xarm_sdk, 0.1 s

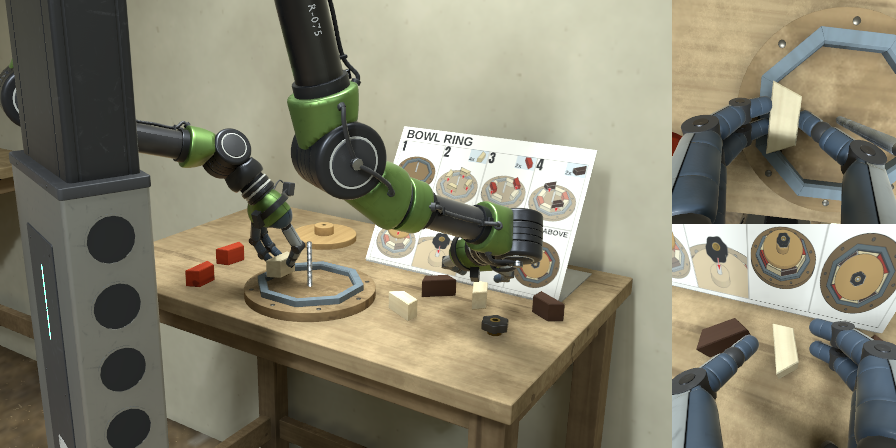R 552 -110 72, 63 53 -57, 66 -75 3, 47, tips 0 -33 145, 12 31 147, -12 31 147. L 306 177 61, 31 17 -94, 38 -93 -4, 21, tips 0 20 145, 12 -19 146, -12 -18 146. Base. Camera -431 -1092 600, 54 79 -31, 83 -56 0
right.set_servo_cartesian([552.5, -110.5, 71.5, 176.6, -55.0, 44.1])
right.set_gripper_position(316)
right.move_thumb(0.0, -32.6, 145.3)
right.move_index(11.5, 31.3, 146.5)
right.move_middle(-11.5, 31.3, 146.5)
left.set_servo_cartesian([305.6, 176.8, 61.1, -177.3, -20.4, 21.1])
left.set_gripper_position(143)
left.move_thumb(0.0, 19.7, 144.6)
left.move_index(11.5, -18.5, 145.9)
left.move_middle(-11.5, -18.5, 145.9)
base.move(0.0, 0.0, 0.0)

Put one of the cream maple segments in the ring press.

right.set_gripper_position(315)
right.move_thumb(0.0, -32.9, 145.3)
right.move_index(11.5, 31.2, 146.6)
right.move_middle(-11.5, 31.2, 146.6)
left.set_servo_cartesian([304.6, 177.4, 50.6, -177.5, -20.1, 21.0])
left.set_gripper_position(45)
left.move_thumb(0.0, 9.3, 141.4)
left.move_index(11.5, -9.4, 143.1)
left.move_middle(-11.5, -9.4, 143.0)
base.move(0.2, -0.1, 0.0)
